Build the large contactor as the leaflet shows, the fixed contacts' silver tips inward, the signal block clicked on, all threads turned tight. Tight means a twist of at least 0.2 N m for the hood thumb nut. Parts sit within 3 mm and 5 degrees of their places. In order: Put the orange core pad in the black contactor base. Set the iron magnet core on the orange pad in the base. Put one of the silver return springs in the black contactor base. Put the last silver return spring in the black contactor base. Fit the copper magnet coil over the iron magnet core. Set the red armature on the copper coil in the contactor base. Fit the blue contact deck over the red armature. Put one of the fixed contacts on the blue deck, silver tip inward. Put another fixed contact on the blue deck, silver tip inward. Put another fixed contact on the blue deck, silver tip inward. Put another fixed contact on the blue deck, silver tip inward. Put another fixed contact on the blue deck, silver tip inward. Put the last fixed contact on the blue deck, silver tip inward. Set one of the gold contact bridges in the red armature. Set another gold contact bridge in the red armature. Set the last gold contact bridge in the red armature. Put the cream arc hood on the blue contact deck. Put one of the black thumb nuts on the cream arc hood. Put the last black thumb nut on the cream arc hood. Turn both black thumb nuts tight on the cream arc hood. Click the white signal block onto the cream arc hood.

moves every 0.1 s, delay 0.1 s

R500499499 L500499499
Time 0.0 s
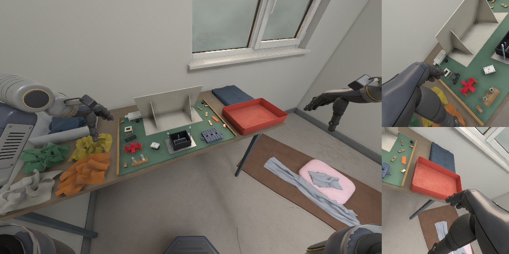C543 R617576341500600500500500600096t515488623i521606624m504606625r487607622l472604602e626570254 L415587340500600500500500400096t515512623i521394624m504394625r487393622l472396602e378583264 E500543

R500497499 L500497499
R499490499e500491501 L500490499e500491501
R499482499e500482501 L500482499e500483500
R499476498e500477501 L499477498e500478501
R500476498e500479502 L499477498e500479502
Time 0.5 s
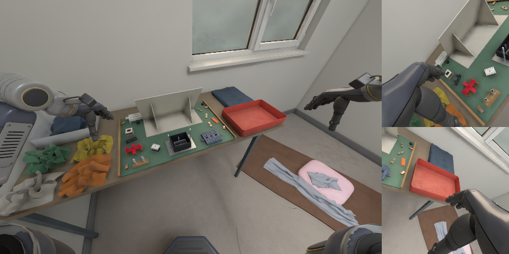C543 R617574341500600500500500600096t515488623i521606624m504606625r487607622l472604602e626569254 L415586340500600500500500400096t515512623i521394624m504394625r487393622l472396602e378582264 E500543

R500479499e500481502 L500479499e500480502
R499482499e500482501 L500481499e500482501
R500487499e500486499 L500487499e501486499
Re500492499 Le501493498
hold
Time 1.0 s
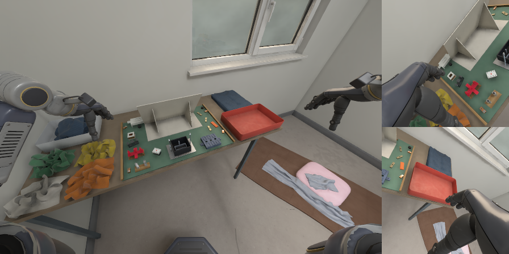C543 R618576341500600500500500600096t515488623i521606624m504606625r487607622l472604602e626570254 L415587340500600500500500400096t515512623i521394624m504394625r487393622l472396602e378583264 E500543

L499500499
hold
hold
hold
Li499500500m500510500r500504501
Li497500500m500534493r500524499l501512505
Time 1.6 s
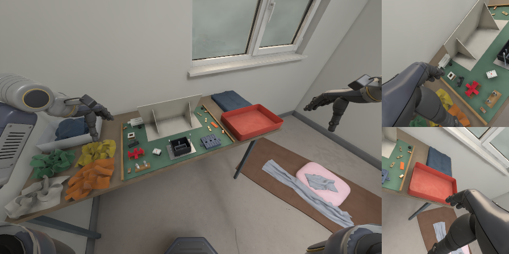C543 R618576341500600500500500600096t515488623i521606624m504606625r487607622l472604602e626570254 L415587341500600500500500400096t515512623i521394624m504394625r487393622l472396602e378583264 E500543

Li495500500m501555471r501558481l504543504
Li495500500m502550457r502560455l507563481
Lm502528461r503540449l506551456
Ll503524456
Lm500502492r501501487l500502474
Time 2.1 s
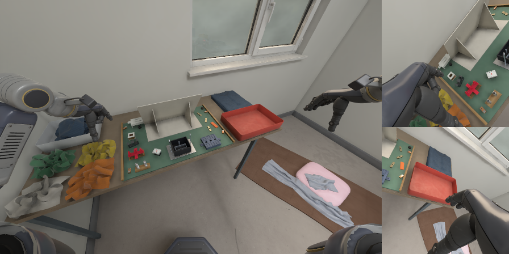C543 R618576341500600500500500600096t515488623i521606624m504606625r487607622l472604602e626570254 L415587341500600500500500400072t515512623i515395624m506456582r490460576l479462576e378583264 E500543

Lm500500494r500500497l500500494
Lm500500496r500499496l500499497
hold
Lr500500498l501500498
Ll501500499
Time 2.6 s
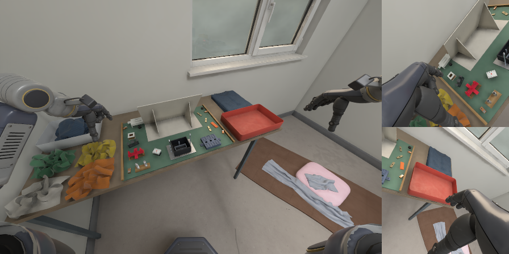C543 R618576341500600500500500600096t515488623i521606624m504606625r487607622l472604602e626570254 L415587341500600500500500400072t515512623i515395624m506456575r490460566l479461560e378583264 E500543

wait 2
Lr500499500
hold
Ri499500500m500496500
Ri497500500m500476497r500484501l500495502
Ri496500500m501449480r500456492l502471507
Ri495500500m502444456r502437465l506442492
Rm502464456r503451448l507441464
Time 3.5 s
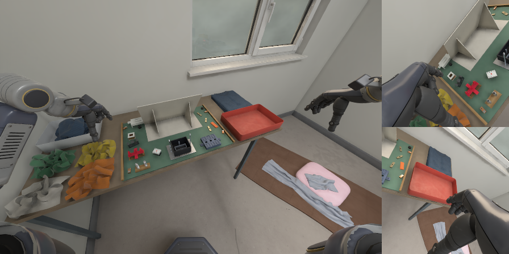C543 R618576341500600500500500600078t515488623i517605624m505557606r488562613l473574609e626570254 L415587341500600500500500400072t515512623i515395624m506456575r490460566l479461560e378583264 E500543

Rm501487472r502477456l505465455
Rr501496479l501492465
Rm500499495r500500495l500500488
Rr500500498l501500498
Rr500501496l501500497
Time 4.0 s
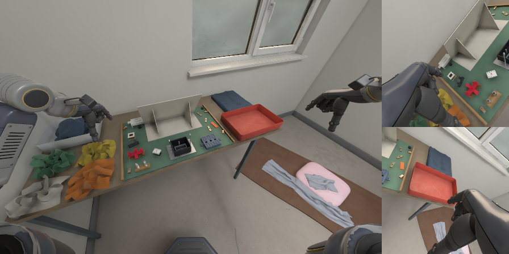C543 R618576341500600500500500600072t515488623i515605624m506544575r490539570l479538563e626570254 L415587341500600500500500400072t515512623i515395624m506456575r490460566l479461560e378583264 E500543

Rr500500498l501500498
Rr500500498l500500498
R497499498t500505502i500490502r500500499l500500499 L501500496t500495502i500510502
R489499493t500512502i500483502 L506499487500501500500t500488502i500517502
R479499488500499500500t500511501i500484501 L512501476500503500500t500489501i500516501
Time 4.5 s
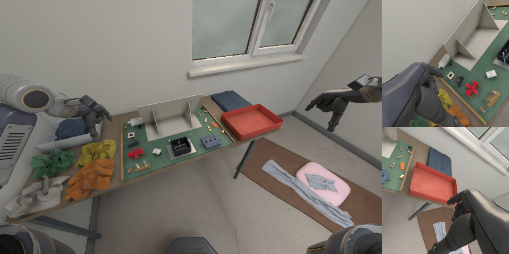C543 R615576340500600500500500600062t515493624i515596626m506543575r490540566l479539560e626570253 L417587338500600500499500400062t515507624i515404626m506456575r490460566l479461560e378584263 E500543

R469499482500498500500t500512500i500489500 L517507465500504500500t500488500i500511500
R461500478501497500500t500509500i500489500 L519516460500505500500t500491500i500511500e500518478
R456504476500497500500t500511500i500489500e500505493 L518532463500505500500t500489500i500511500e505530471
R454509475500497500500t500512500i500496500e500505494 L514544471500505500500t500488500i500504500e512540467
R455515476500497500500t500510500i500496500e499510496 L508544483500505499500t500490500i500504500
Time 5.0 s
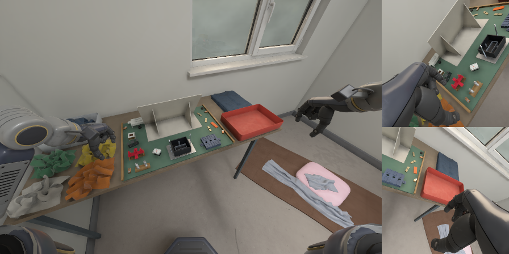C543 R594578329501600501495499600036t515510625i515579626m506543575r490540566l479539560e626574250 L426601320499600500491500400036t515490625i515421626m506456575r490460566l479461560e381598250 E500543

R457522478499497501500t500504500i500492499m500500499e498514498 L504537492500504499500t500496500i500508499m500500499r500500499
R462531480499497501500t501524495i503470492m500500497r500501498l500501498e497519495 L502525497500503500500t501476495i503530492m500500497r500500497l500500498
R469539483500497500500t500500499i500498500m501500500r500501500l500501500e495525492 L501515499t500500499i500502500m500501500r499500500l500499500
R477545487500497500500t499499500i499508501m500500501e493532488 L500507499t500501500i500492501m500500501r500500501l500500501
R483547490500497501500t499490502r500500501l500500501e489535485 Li498483504l500500501
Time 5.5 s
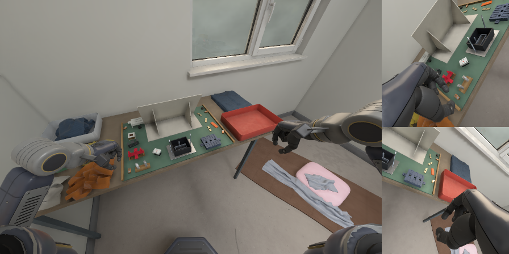C543 R575596320500600500490500599021t515521624i516569625m507543574r490540566l479540559e624586245 L427613318500600500486500401020t515479624i516431625m506457574r490460566l479461559e387608241 E500543

R489541494500497501500e489531484 Li499493501
R495533496500498500500t500499500
R499522498
R499513499500499500500
R500506499
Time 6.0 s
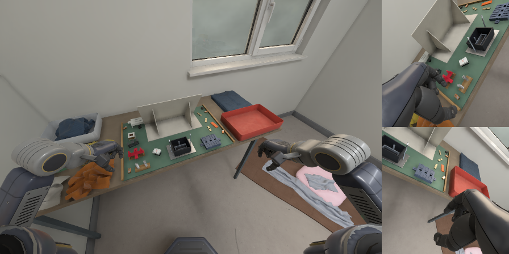C543 R572613318500600500486500599028t515517624i515576625m506543574r490540566l478540560e619598239 L427613318500600500486500401027t515483624i515424626m506456574r490460566l479461560e387608241 E500543

hold
hold
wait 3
R501499498 L500499498
hold
hold
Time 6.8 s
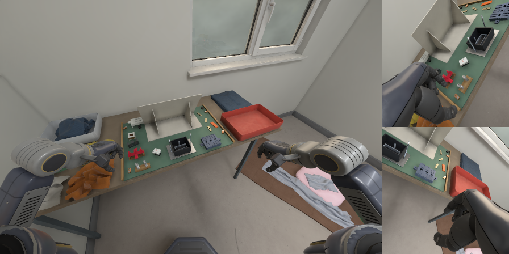C543 R572613318500600500486500599028t515517624i515576625m506543574r490540566l478540560e619599238 L427613318500600500486500401027t515483624i515424626m506456574r490460566l479461560e387608241 E500543

hold
hold
B506498504
B515494511
B525490518
R501502504500500500500 B534487524
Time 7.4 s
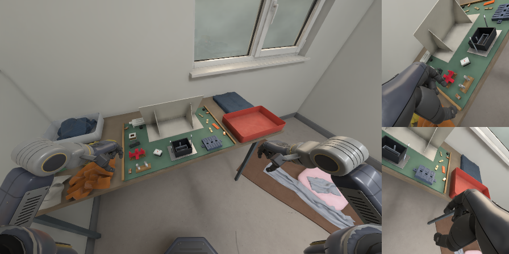C543 R572613319500600500486500599028t515517624i515576625m506543574r490540566l478540560e620599240 L427613319500600501486501401027t515483624i515424626m506456574r490460566l479461560e387608243 E500543

B542485530
B548483534
B553481538
B557480541
B559480542
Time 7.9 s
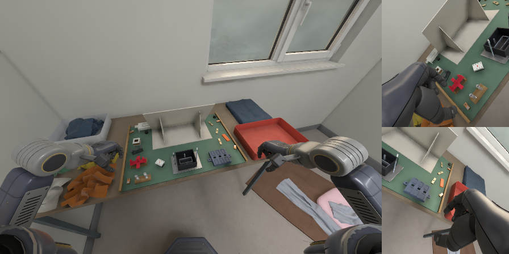C543 R572613318500600501486499599028t515517624i515576625m506543574r490540566l478540560e619599238 L427613319500600501486501401027t515483624i515424626m506456574r490460566l479461560e387608242 E500543

B559480541
L499500499 B557480540
B553481539
B548483535
B542485530
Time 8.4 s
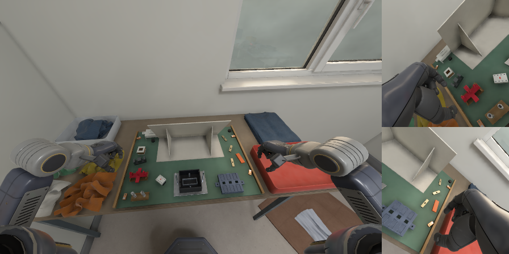C543 R572613318500600500486500599028t515517624i515576625m506543574r490540566l478540560e618599237 L427613318500600500486500401027t515483624i515424626m506456574r490460566l479461560e386608240 E500543

B535487525
B526490519
B516494512
B507498505
hold
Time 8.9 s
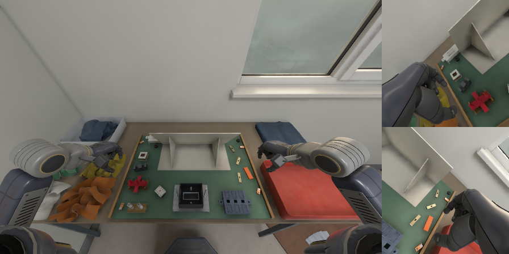C543 R572613317500600500486500599028t515517624i515576625m506543574r490540566l478540560e618599236 L427613317500600500486500401027t515483624i515424626m506456574r490460566l479461560e386608239 E500543

hold
hold
hold
hold
hold
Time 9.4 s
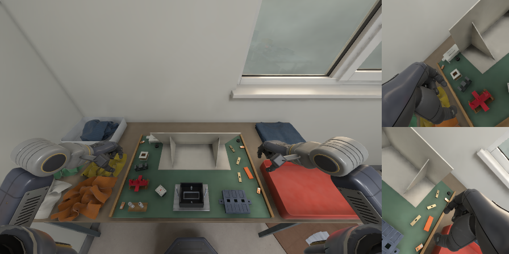C543 R572613318500600500486500599028t515517624i515576625m506543574r490540566l478540560e619599238 L427613318500600500486500401027t515483624i515424626m506456574r490460566l479461560e387608241 E500543

hold
hold
E500507
E500526
R500500500 E501549
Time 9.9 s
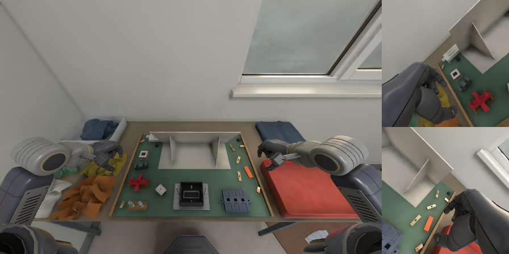C545 R572612318500600500486500599028t515517624i515576625m506543574r490540566l478540560e619598238 L427612318500600500486500401027t515483624i515424626m506456574r490460566l479461560e387608241 E500545

E501560
E500549
hold
hold
hold
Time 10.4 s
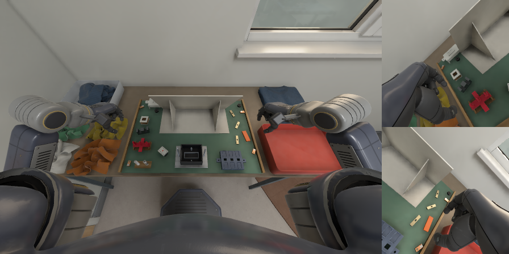C558 R572608321500600500486500599028t515517624i515576625m506543574r490540566l478540560e619594241 L427608321500600500486500401027t515483624i515424626m506456574r490460566l479461560e387603244 E500558

hold
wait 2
R500488501500497500500
R499476504500494500500
R496469515500492500500
R493466527500490500500
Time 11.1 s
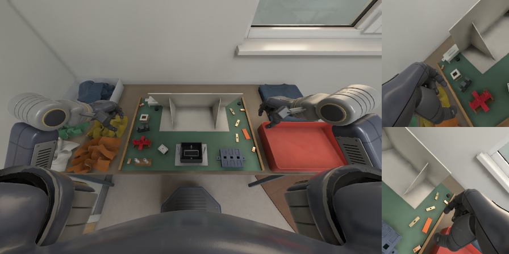C558 R572601323500600500480500598028t515517624i515576625m506543574r490540566l478540560e622587248 L427608321500600500486500401027t515483624i515424626m506456574r490460566l479461560e387603244 E500558

R490468539500488500500e504469548 L500500500
R487475548500486500500e498472550
R486483553500486500500e491480550
R487489555501487500500e485485548
R487494556501487500500e480488547
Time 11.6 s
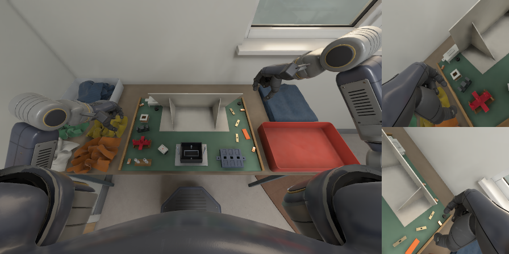C558 R566588348500600499457501590028t515517624i515576625m506543574r490540566l478540560e619574275 L427608321500600500486500401027t515483624i515424626m506456574r490460566l479461560e387603244 E500558

R486497556501487500500e477489544
R486500556501486500500e472488544
R487502555501487500500e468489542
R490504547501489500500e469490535
R492506536501491500500
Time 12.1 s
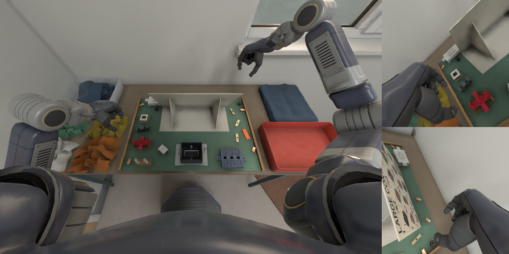C558 R558587379499600499436500576028t515517624i515576625m506543574r490540566l478540560e604567299 L427608321500600500486500401027t515483624i515424626m506456574r490460566l479461560e387603244 E500558

R496508522501494499500
R499508511501497499500
R501504504501499500500
hold
hold
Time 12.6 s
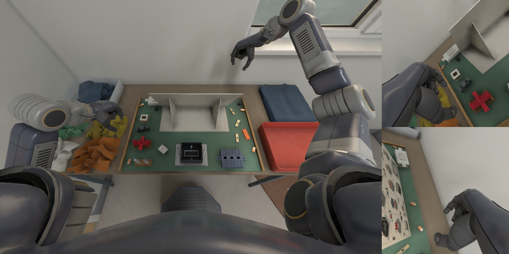C558 R556590388500600500429500571028t515517624i515576625m506543574r490540566l478540560e598566303 L427608321500600500486500401027t515483624i515424626m506456574r490460566l479461560e387603243 E500558

R505500489500502500500t500496500i500504500
R511500477500504500500t500487500i500513500
R517500466500506500500t500483500i500517500
R522501459500508500500e530511467
R525506454500509500500
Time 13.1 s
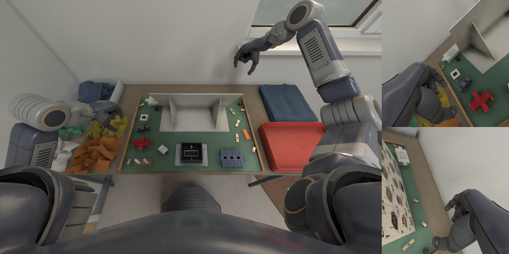C558 R562590378500600500435500576048t515504624i515590625m506543574r490540566l478540560e609571292 L427608321500600500486500401027t515483624i515424626m506456574r490460566l479461560e387603243 E500558

R525513451499510500500
R523521453499510500500
R521529457500509500500e515527453
R519538463500509500500e508530454
R516544469499510500500e501532457
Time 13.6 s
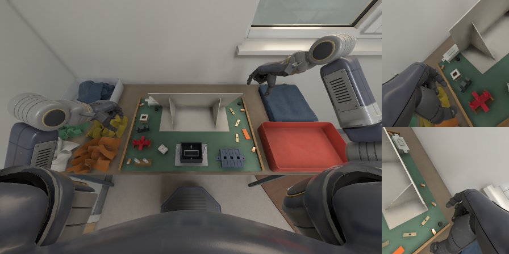C558 R574601353500600501450499587054t515500624i515594625m506543574r490540566l478540560e619586266 L427608321500600500486500401027t515483624i515424626m506456574r490460566l479461560e387603244 E500558

R512548475499510500500e494533462
R510551480500510500500e489534464
R508553484500510500500e485533467
R506554487500510500500e481531471
R504555491500509499500
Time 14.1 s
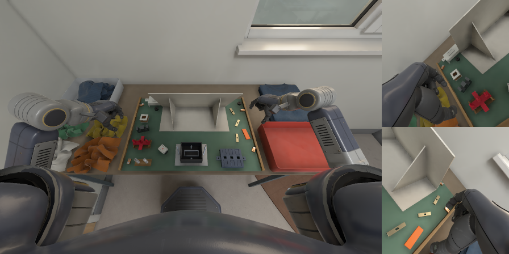C558 R580630342500600500468500595054t515500624i515594625m506543574r490540566l478540560e612605246 L427608321500600500486500401027t515483624i515424626m506456574r490460566l479461560e387603244 E500558

R503554494500509499500
R501547496500508500500
R500537497500506500500
R501525498500504499500
R501514499
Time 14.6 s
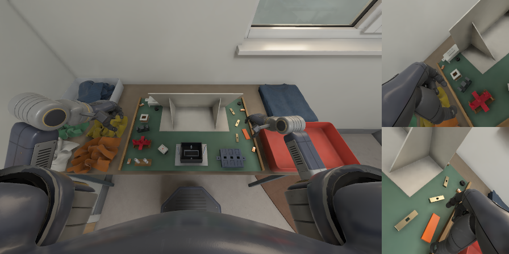C558 R581655340500600500482500598054t515500624i515594625m506543574r490540566l478540560e601616238 L427608321500600500486500401027t515483624i515424626m506456574r490460566l479461560e387603244 E500558

R500506499500501500500
hold
hold
hold
R500505499e502498500
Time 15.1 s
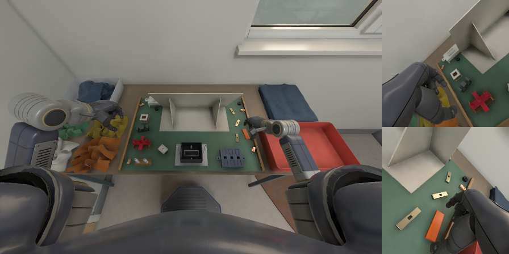C558 R581658340500600500484500599054t515500624i515594625m506543574r490540566l478540560e600617238 L427608321500600500486500401027t515483624i515424626m506456574r490460566l479461560e387603244 E500558

R500510499500499500500e500499499
R501512499e497502499
R500512499e497503499
R500509499
R500505499
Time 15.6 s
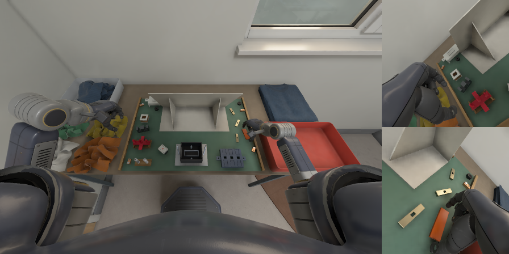C558 R581664339500600500483500598054t515500624i515594625m506543574r490540566l478540560e599617237 L427608321500600500486500401027t515483624i515424626m506456574r490460566l479461560e387603244 E500558

hold
hold
Rt500505500i500495500
Rt500506500i500494500
Ri500494500
Rt500506500i500494500
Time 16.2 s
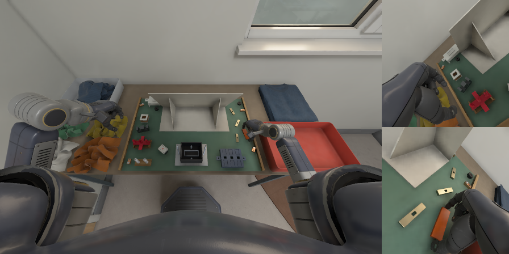C558 R581665339500600500483500598046t515505624i515588625m506543574r490540566l478540560e599618237 L427608321500600500486500401027t515483624i515424626m506456574r490460566l479461560e387603244 E500558

Rt500505500i500494500
Rt500501500i500498500
Rt501504500i501496500m500500498r500500499l501500499
Rm500500497r500500497l501500498
R499499499t500505500i500495500l500500497
R494500499m500500497r500500497
R490500499500501501500
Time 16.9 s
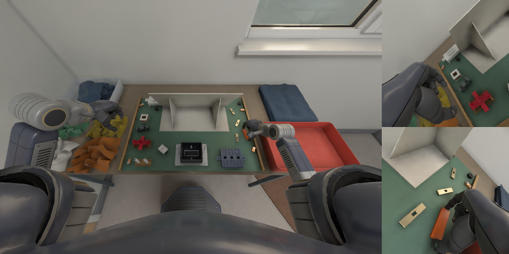C558 R580665339500600500483500599044t515506624i515586625m506543571r490540563l479540557e599618237 L427608321500600500486500401027t515483624i515424626m506456574r490460566l479461560e387603244 E500558

R492499499
hold
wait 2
Rt500502500i500498500
Rt499500500i500499500
Rt500498500i500502500
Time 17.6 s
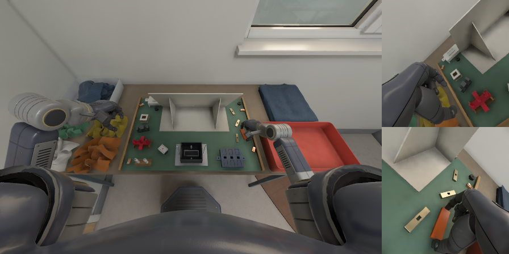C558 R578665339499600500484500599045t514505624i515586625m506543570r490540562l478540556e598619238 L427608321500600500486500401027t515483624i515424626m506456574r490460566l479461560e387603244 E500558

Rt500497500i500503500
Rt500496500i500504500
Rt500496500i500506500m500500501r500500501l500500501
Ri500504500m500500503r500500502l500500502
Rt501499500
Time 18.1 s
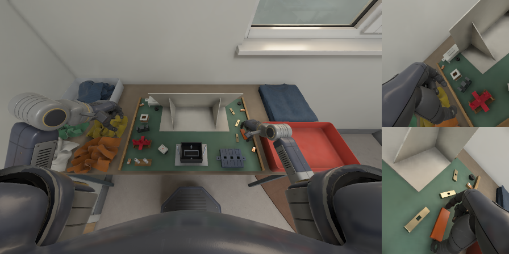C558 R578665339499600500484500599052t514501624i514593625m506543571r490540563l478540557e598619238 L427608321500600500486500401027t515483624i515424626m506456574r490460566l479461560e387603244 E500558

Rm500500503r500500502
Rr500500502l501500501
R500497499
R500491499m500500501
R500489499500496500500
R500493499500488500500
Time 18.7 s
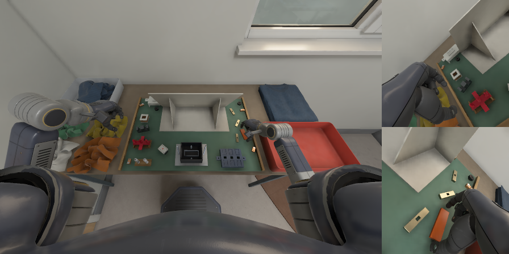C558 R578662339499600500483500599053t515500624i514593625m506543574r490540566l479540559e599618238 L427608321500600500486500401027t515483624i515424626m506456574r490460566l479461560e387603244 E500558

R500495499500479500500
R501495499500473500500
R501495499500469500500t500510500i501490500
R501494499501468500500t500513500i501486500
R500493499501468501500t500513500i501487500
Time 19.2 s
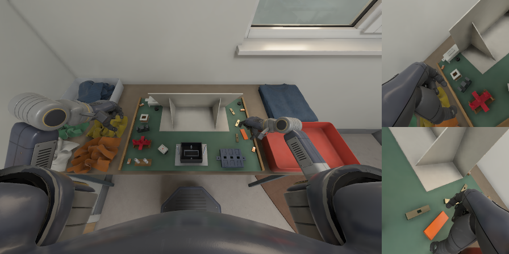C558 R579660339500600499440501580046t515505624i515588625m506543574r490540566l479540559e610608245 L427608321500600500486500401027t515483624i515424626m506456574r490460566l479461560e387603244 E500558

R499494498500468501500t500512500i500487500
R499495497500468500500t500510500i500495500
R500495496501468500500t500508500i500496500e506486527
R501496496501468501500t500501500i500496500e505485528
R501497495500468501500t500502500
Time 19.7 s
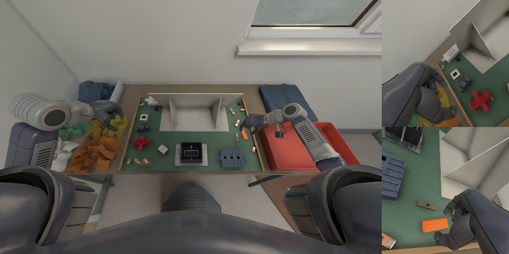C558 R579657338500600500405499531023t515521624i515574625m506543574r490540566l479540559e614600259 L427608321500600500486500401027t515483624i515424626m506456574r490460566l479461560e387603244 E500558

R501498495500470500500i500498500m500500499
R501500495500475500500t500504500i500498500m500500497r500500498l500500499
R500502496500483500500t500501500i500499500m500501500r500500501l500500501
R500504498500491500500t500502500i500497500m500500499r500500499l500500499
R501504499500496499500t500499500i499500500m500500502r500500501l500500501
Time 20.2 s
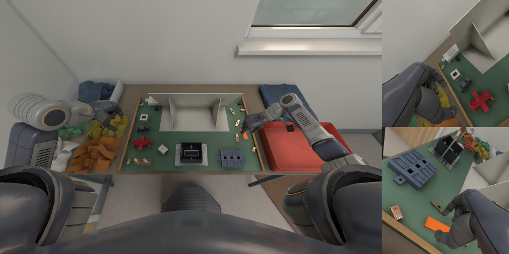C558 R579657336498600500401498486019t515523624i516571625m506544573r490540565l479539559e612597269 L427608321500600500486500401027t515483624i515424626m506456574r490460566l479461560e387603244 E500558

R500502499
hold
hold
R500505498
R500510498500500501500
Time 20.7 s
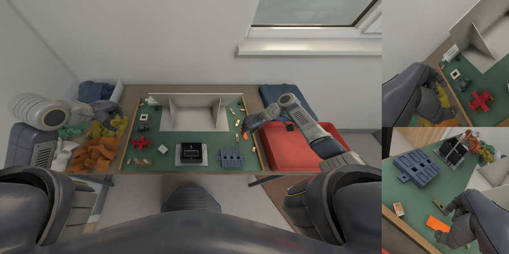C558 R579658336499600500401499484020t515522624i515571625m506543574r490540566l479539559e612597270 L427608321500600500486500401027t515483624i515424626m506456574r490460566l479461560e387603244 E500558

R500512499
R499512499e497502503
R500509499e498500503
R500506499e499500503
Re499501502
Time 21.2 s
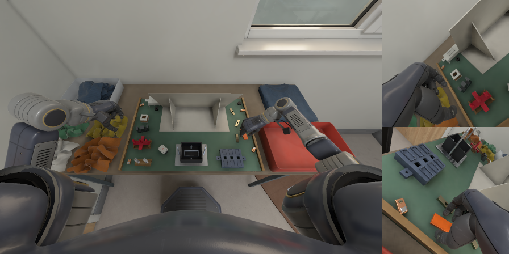C558 R579665336498600500401498484020t515522624i515571625m506543574r490540566l479539560e611599270 L427608321500600500486500401027t515483624i515424626m506456574r490460566l479461560e387604244 E500558

Rt500501500
hold
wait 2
Rt500504500i500496500
Rt500505500
Ri500495500
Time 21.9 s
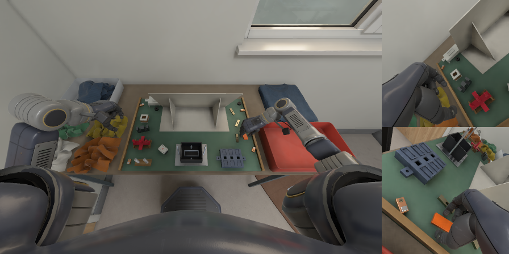C558 R579665336499600500401499484018t515523624i515569625m506543574r490540566l479539560e611599270 L427608321500600500486500401027t515483624i515424626m506456574r490460566l479461560e387603244 E500558

Rt500505500i500495500
Rt500506500i500495500
Ri500495500
Rt500507499i501495500
Rt500508499i501495500
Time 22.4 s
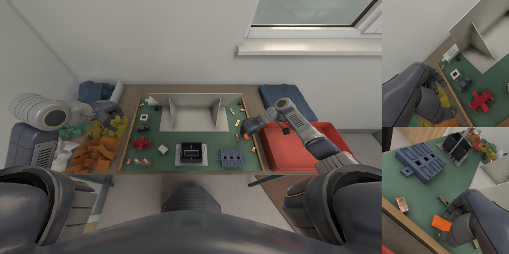C558 R579665336499600500401499484014t515524625i515563626m506543574r490540566l479539560e611599270 L427608321500600500486500401027t515483624i515424626m506456574r490460566l479461560e387603244 E500558

Rt500506498i500497499
Rt500510498i500494498m500500497r500500498l500500498
Rr500500497
R499500499t501510498i501494498m500500497l501500497
Rm500500497r500500497
R499499499m500500497r500500497l501501498
R499498499m500500497l500500498
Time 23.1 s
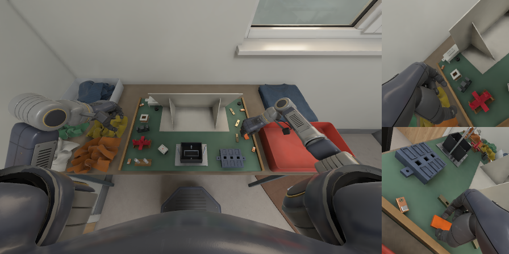C558 R579665336499600500401499484012t515526625i515561625m506544570r490540562l479540556e611599270 L427608321500600500486500401027t515483624i515424626m506456574r490460566l479461560e387603244 E500558

R499497499
R500495499m500500497r500501498l500500498
R500494499
R500494499
R500496499
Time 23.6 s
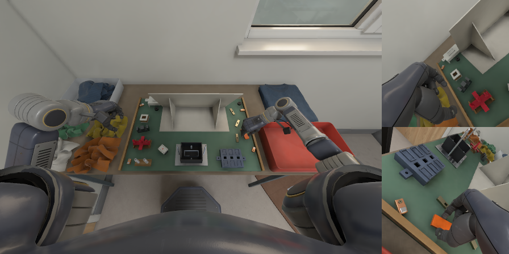C558 R579663336498600500401498484011t515527625i515562625m506544566r490541559l479540554e611598270 L427608321500600500486500401027t515483624i515424626m506456574r490460566l479461560e387603244 E500558

Rr499501499l500501499
hold
hold
R500496500 L501500509500498500500t500497500i500503500
R500491499500501500500 L501500520500496500500t500493499i501507499m500500498r500500498l500500498
R497483498500507500500 L502505531500494500500t500498500i500503500m500500499r499500500l501500500
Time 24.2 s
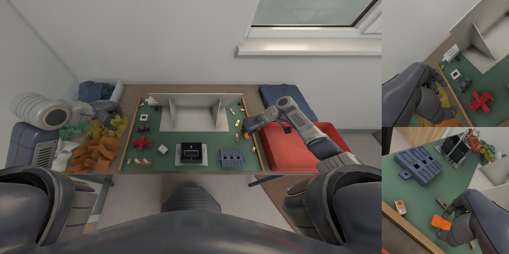C558 R579661336498600500401498484011t515527625i515562625m506544566r490542558l478541553e612598270 L428608324500600500488500401026t515481624i515425626m506456574r490460566l479461560e386602249 E500558

R493476497500515500500 L503512537500492500500t500494499i500506499m500500498r500500498l500500499
R485468494500519500500e509498477 L502524535500491500500t500501500i500499500m500500501r500500501l500500501e506504522
R476462490500521500500e509497475 L502535530501491500500i500499500e510511512
R467463487500522500500e506500476 L501544522501491500500e515519502
R461469485500523500500e503503479 L501549515501490500500e518523496
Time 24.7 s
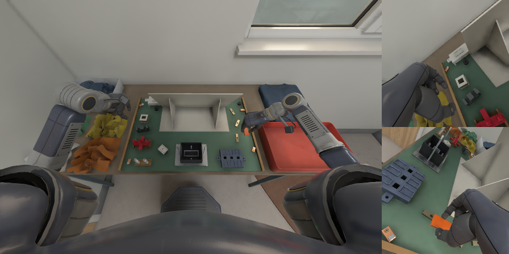C558 R571645333499600500401499516011t515527625i515562625m506544566r490542558l478541553e616597257 L429621342500600499503499400021t515478624i515428625m506457574r490460566l479461559e390606258 E500558

R457476484500523501500e500505483 L501551509501490500500e520524491
R455481484500523501500 L500550506501490500500e520522489
R453485483500522500500 L500543503500492500500
R452488482500522500500 L500534500500494501500
R451491482500523501500 L500523499501496501500
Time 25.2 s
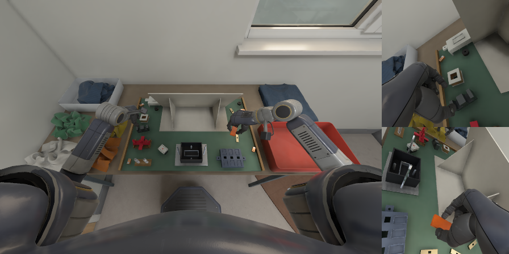C558 R546634325500600501417499555011t515527625i515562625m506544566r490542558l478541553e615600253 L429647347500600499520499402022t515479624i515427625m506457574r490460566l479461560e400617253 E500558

R451493482500523501500 L500514499501498500500
R452495483500523500500 L500506499
R452497484500523500500
R454498484500522501500
R456499485501521500500
